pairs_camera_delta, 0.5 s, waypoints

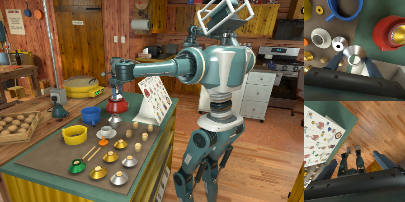R 283 -312 1369, -3 93 36, 83 -18 53, 110. L -215 -35 1151, -3 93 36, 28 -34 90, 69. Base. Camera 566, 3 -93 -36

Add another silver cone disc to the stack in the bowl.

R: position x=+0 y=+0 z=+0 | L: position x=-36 y=-82 z=+143 rotation rx=+0.1 ry=-0.1 rz=+0.2 grip=-10 | base forward=+0 left=+0 turn_left=+0.0
